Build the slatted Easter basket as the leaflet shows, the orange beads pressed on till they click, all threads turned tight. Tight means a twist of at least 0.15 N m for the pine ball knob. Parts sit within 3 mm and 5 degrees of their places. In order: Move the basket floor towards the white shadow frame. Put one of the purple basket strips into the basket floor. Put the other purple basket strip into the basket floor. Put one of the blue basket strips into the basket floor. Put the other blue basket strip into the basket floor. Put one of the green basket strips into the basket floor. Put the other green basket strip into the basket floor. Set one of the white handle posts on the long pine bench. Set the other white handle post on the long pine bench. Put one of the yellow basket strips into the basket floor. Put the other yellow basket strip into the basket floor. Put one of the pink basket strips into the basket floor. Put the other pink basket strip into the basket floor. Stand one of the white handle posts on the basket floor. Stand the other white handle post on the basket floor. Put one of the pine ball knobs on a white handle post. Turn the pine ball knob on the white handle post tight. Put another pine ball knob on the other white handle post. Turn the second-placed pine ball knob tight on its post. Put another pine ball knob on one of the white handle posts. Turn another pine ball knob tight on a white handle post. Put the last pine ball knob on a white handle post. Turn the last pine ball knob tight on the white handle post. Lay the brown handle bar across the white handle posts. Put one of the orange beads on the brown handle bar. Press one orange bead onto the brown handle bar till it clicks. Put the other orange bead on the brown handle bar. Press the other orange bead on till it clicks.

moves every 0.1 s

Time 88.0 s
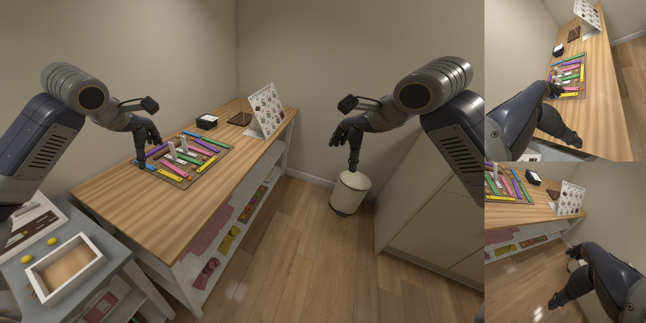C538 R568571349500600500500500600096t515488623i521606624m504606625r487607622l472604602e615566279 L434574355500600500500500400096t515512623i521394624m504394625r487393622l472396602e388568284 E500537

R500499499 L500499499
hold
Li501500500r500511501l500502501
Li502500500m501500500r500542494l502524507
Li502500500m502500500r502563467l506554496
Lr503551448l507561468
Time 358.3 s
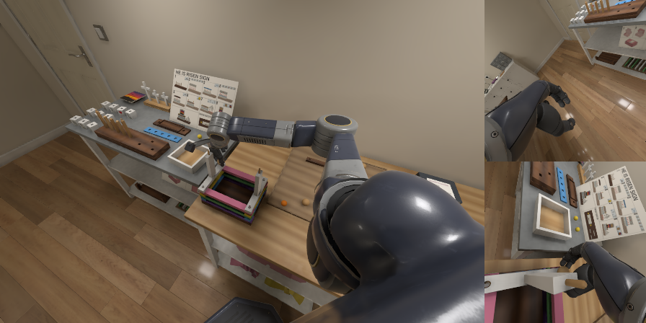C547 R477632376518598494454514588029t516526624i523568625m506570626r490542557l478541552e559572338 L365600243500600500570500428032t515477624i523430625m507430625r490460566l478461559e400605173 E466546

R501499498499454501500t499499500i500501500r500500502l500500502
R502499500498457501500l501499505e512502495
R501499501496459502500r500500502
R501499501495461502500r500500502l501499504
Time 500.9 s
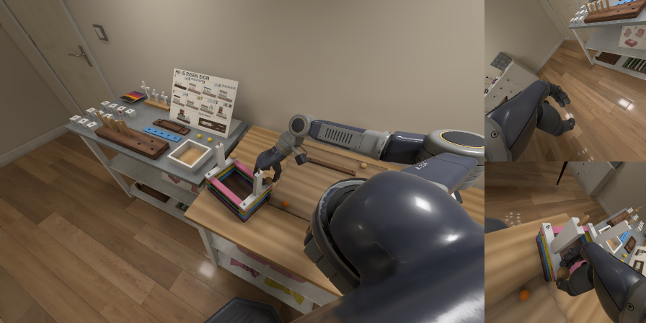C547 R524632351515599494401515499024t515527625i524566625m506567626r490540566l479539559e599561308 L365599243500600500570500428032t515477624i523430625m507430625r490460566l478461559e399604173 E466546

R502499496t500499500i500496500m500500499
R501499497500500500500t500502499i500499500m500498499
Rt500506498i500498499m500495498r500500499l500500499
R501500498502506499500t501511497i499497498m500493498r500500497l501500497
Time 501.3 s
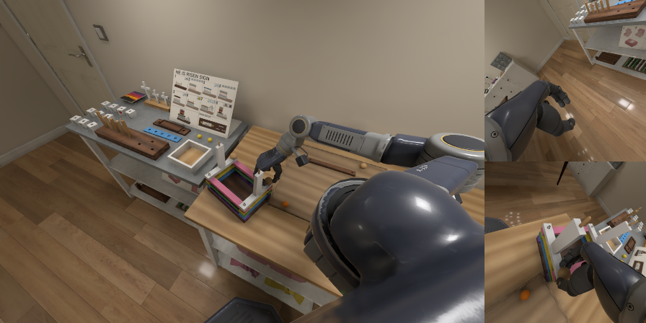C547 R524632351515599495401515500022t515529624i524564625m506568625r490540565l478539559e600563307 L365600243500600500570500428032t515477624i523430625m507430625r490460566l478461559e400605173 E466546

R501500498506520498500t501511498i499495499m500492498
R501500498510531497500t501510498r500500497l501501497
R501500498510534497500r500500497l501501497e503470491
R501500499507533498500m499491497e497465500
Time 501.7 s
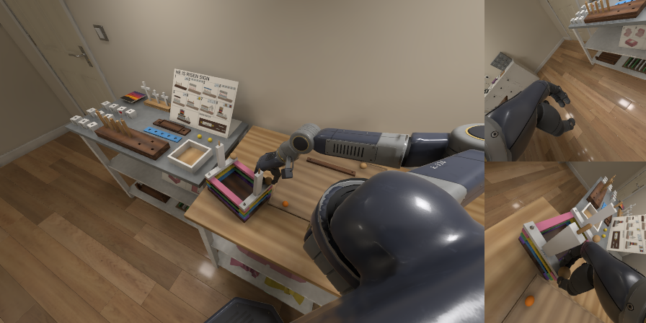C546 R524632351518598500412516544021t514531624i523564625m507569626r490540561l479540555e602554303 L365600243500600500570500428032t515477624i523430625m507430625r490460566l478461559e400605174 E466546

R502500499504532499500r500500497l500500498
R502500499503532499500
R502500500502537499500t502508498r500501497l500500498
R502500501502542499500
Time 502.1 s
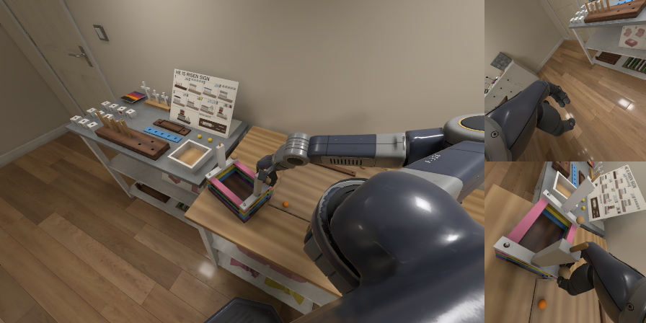C547 R524633350518598494446515583021t515531624i524565625m506569626r490540558l479540553e600551306 L365600243500600500570500428032t515477624i523430625m507430625r490460566l478461559e400605173 E466546

R503500501501546499500e486521524
R503500502500551499500i499495498m500490496r500501499l500501499
R503500502500554499500e472519535
R503500501500555499500
